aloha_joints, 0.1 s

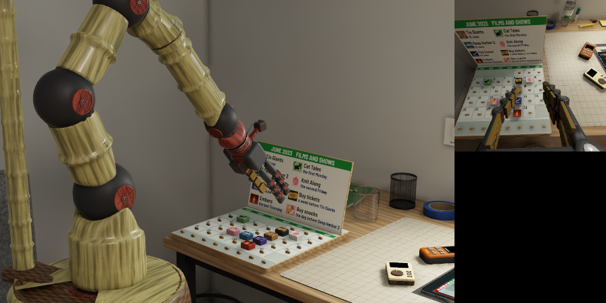R joints 7 -23 53 109 -101 2 -76, 567 -81 186, 63 -13 -76, -19 -98 0, 60. Torso joints 120. Base. Camera -1053 -1011 785, 81 53 -26, 55 -84 -1
[0.130, -0.393, 0.928, 1.910, -1.757, 0.043, -1.335, 0.45, 0.120, 0.000, 0.000, 0.000]

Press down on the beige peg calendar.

done
